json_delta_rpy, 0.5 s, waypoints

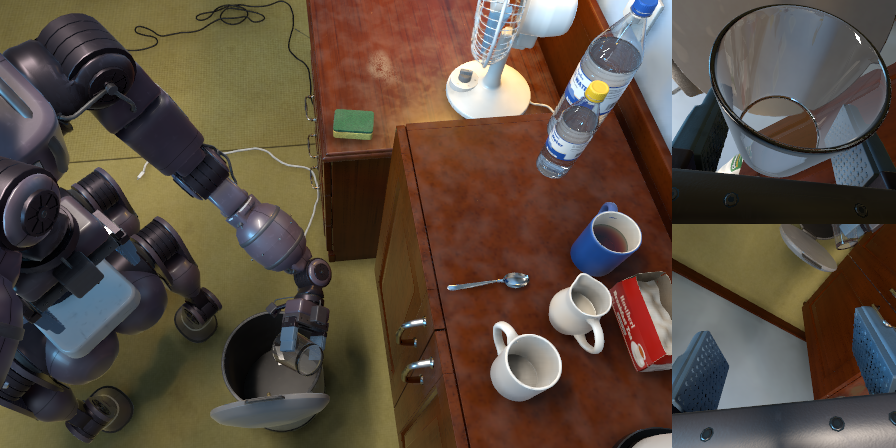R 458 32 1104, 0 0 -100, 0 100 0, 94. L 552 234 493, 54 -84 -9, 51 41 -75, 75. Camera 817 31 1656, -31 37 -88, 77 64 0

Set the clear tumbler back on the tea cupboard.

{"right": {"position": {"x": -0.2, "y": -0.1, "z": 0.1}}, "left": {"position": {"x": 8.0, "y": 52.0, "z": 84.5}, "rotation": {"roll": -2.8, "pitch": 32.0, "yaw": 10.5}, "grip": 0.69}}
